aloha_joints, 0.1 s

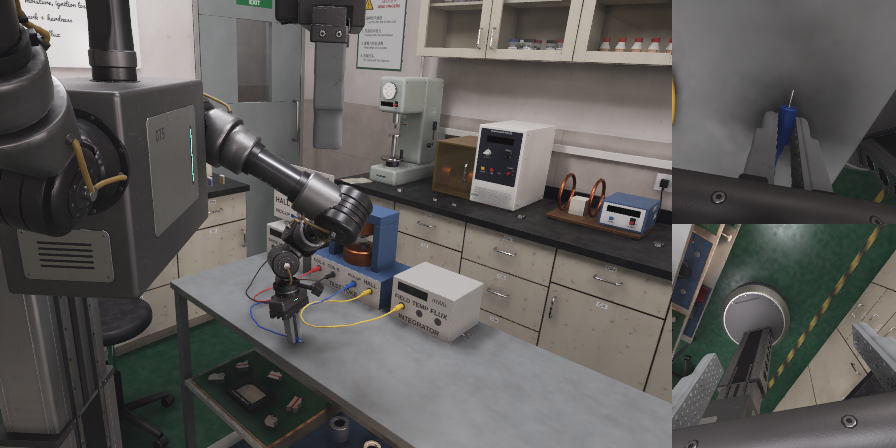R joints -11 147 45 110 -83 58 144, 378 -327 657, 0 0 -100, 0 -100 0, 110. L joints 65 -9 132 114 66 -47 133, 292 358 16, 15 -9 -98, -48 -88 0, 12. Torso joints 911. Base. Camera 387 -745 709, 0 95 -32, 100 1 4
[1.136, -0.160, 2.300, 1.989, 1.145, -0.826, 2.320, 0.11, -0.198, 2.557, 0.782, 1.925, -1.456, 1.017, 2.509, 1.00, 0.911, 0.000, 0.000, 0.000]

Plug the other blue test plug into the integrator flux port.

[1.153, -0.154, 2.297, 2.018, 1.174, -0.820, 2.280, 0.00, -0.198, 2.557, 0.782, 1.926, -1.455, 1.016, 2.510, 1.00, 0.911, 0.000, 0.000, -0.001]
